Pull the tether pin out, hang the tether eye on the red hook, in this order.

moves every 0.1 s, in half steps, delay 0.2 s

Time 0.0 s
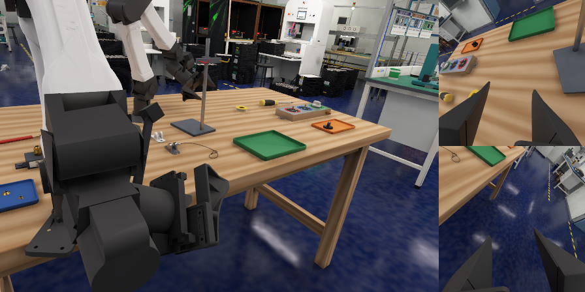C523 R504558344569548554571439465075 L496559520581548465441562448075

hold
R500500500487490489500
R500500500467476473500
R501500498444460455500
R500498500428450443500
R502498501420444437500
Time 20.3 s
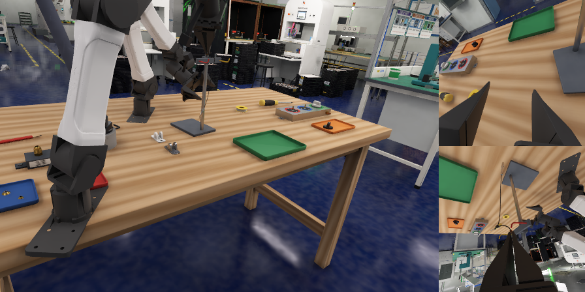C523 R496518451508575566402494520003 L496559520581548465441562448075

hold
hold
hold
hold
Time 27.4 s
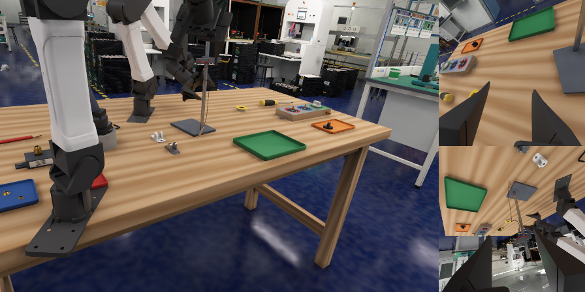C523 R493522431508574567402494520075 L496559520581548465441562448075

hold
hold
hold
hold
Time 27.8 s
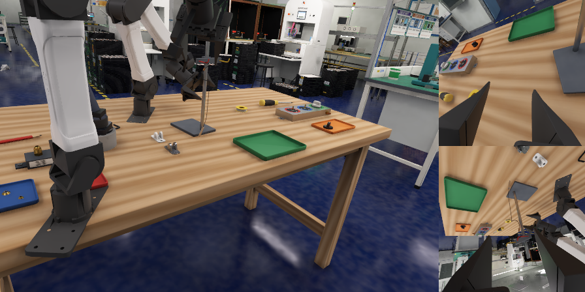C523 R493522431508574567402494520075 L496559520581548465441562448075

hold
hold
hold
hold
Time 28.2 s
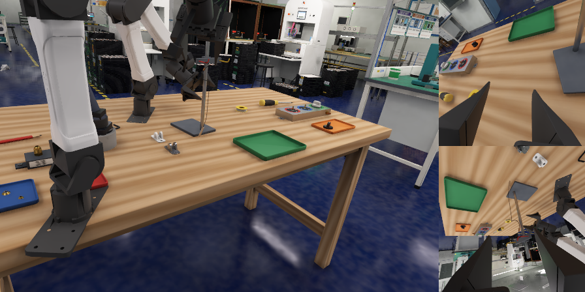C523 R493522431508574567402494520075 L496559520581548465441562448075

done
